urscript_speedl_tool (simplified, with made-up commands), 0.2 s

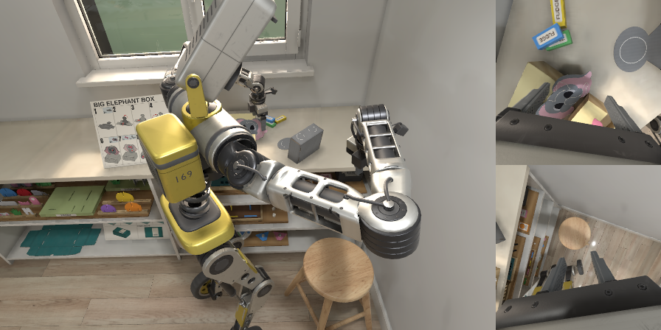R 294 605 605, 18 98 11, 53 0 -85, 46. L 7 819 1216, 0 99 16, 33 15 -93, 103. Base. Camera 923, -4 67 74, 100 5 0

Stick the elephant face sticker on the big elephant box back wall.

right: speedl(in_tool([0.000, 0.000, 0.000, 0.00, 0.00, 0.00]), a=5)
right: rq_move(147)
left: speedl(in_tool([-0.025, 0.027, 0.023, 0.83, 0.34, -0.05]), a=5)
left: rq_move(12)
set_base([0.000, 0.000, 0.00])
